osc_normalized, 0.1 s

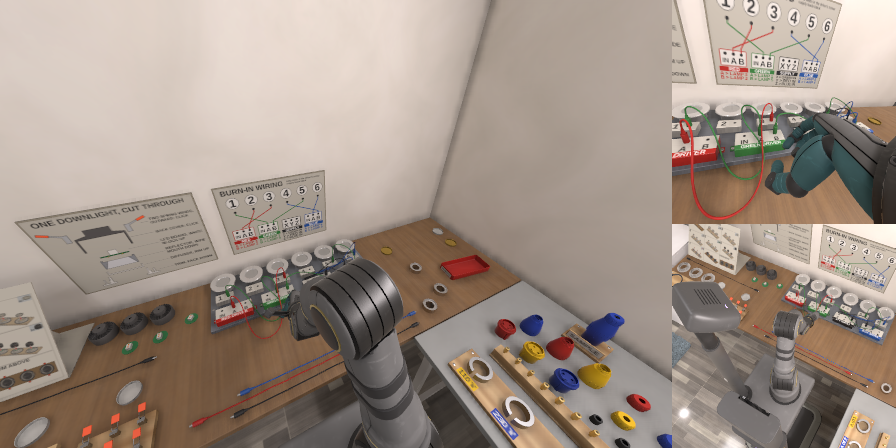R 486 90 130, 41 45 -80, 79 -61 6, 11, tips 14 23 91, 14 56 92, 5 37 62. Base. Camera 19 122 757, 75 -34 -57, -42 -91 0

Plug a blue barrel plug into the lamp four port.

[-0.065, 0.125, -0.029, -0.011, 0.009, 0.114, 0.71, 0.000, 0.000, 0.000, 0.000, 0.000, 0.000, 0.000, 0.000, 0.000, 0.000, 0.000, 0.000]
